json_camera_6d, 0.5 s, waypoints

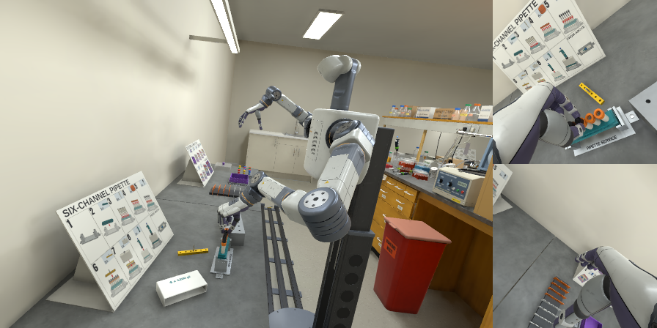R 24 -211 1424, -12 97 22, -99 -11 -4, 96, tips 15 -12 123, 21 106 124, 4 106 125, -13 107 122, -28 104 102. L -74 243 924, -13 96 23, 99 11 9, 2, tips 15 -35 124, 16 -58 125, 7 -44 65, -10 -43 58, -22 -41 53. Base. Camera 565, 12 -97 -22
{"right": {"position": [0.024, -0.211, 1.424], "rotation": [0.015, 0.221, -0.975, -0.993, -0.112, -0.041], "gripper": 0.096, "thumb": [0.015, -0.012, 0.123], "index": [0.021, 0.106, 0.124], "middle": [0.004, 0.106, 0.125], "ring": [-0.013, 0.107, 0.122], "little": [-0.028, 0.104, 0.102]}, "left": {"position": [-0.074, 0.243, 0.924], "rotation": [-0.060, -0.237, 0.970, 0.990, 0.112, 0.089], "gripper": 0.002, "thumb": [0.015, -0.035, 0.124], "index": [0.016, -0.058, 0.125], "middle": [0.007, -0.044, 0.065], "ring": [-0.010, -0.043, 0.058], "little": [-0.022, -0.041, 0.053]}, "base": [0.000, 0.000, 0.000]}

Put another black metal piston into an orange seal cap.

{"right": {"position": [0.024, -0.211, 1.424], "rotation": [0.015, 0.221, -0.975, -0.993, -0.112, -0.041], "gripper": 0.096, "thumb": [0.015, -0.012, 0.123], "index": [0.021, 0.106, 0.124], "middle": [0.004, 0.106, 0.125], "ring": [-0.013, 0.107, 0.122], "little": [-0.028, 0.104, 0.102]}, "left": {"position": [-0.071, 0.221, 0.924], "rotation": [-0.061, -0.237, 0.970, 0.990, 0.112, 0.089], "gripper": 0.008, "thumb": [0.015, -0.030, 0.124], "index": [0.016, -0.063, 0.125], "middle": [0.007, -0.044, 0.065], "ring": [-0.010, -0.043, 0.058], "little": [-0.021, -0.041, 0.053]}, "base": [0.000, 0.000, 0.000]}
